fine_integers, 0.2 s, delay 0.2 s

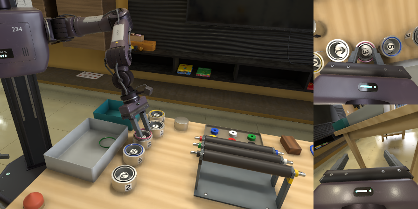R 398 -144 664, 37 93 -7, 90 -38 -21, 110. L 637 341 811, 40 17 -90, 40 -92 0, 41. Camera 1235 -18 1283, -73 51 -46, 55 83 4
39810,-14368,66415,-16046,-8551,-12968,11000,63658,34050,81119,-29141,-5996,-6680,4054

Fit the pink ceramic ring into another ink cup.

39801,-14353,66418,-16041,-8557,-12977,11000,63641,33969,80970,-29145,-6004,-6688,4252
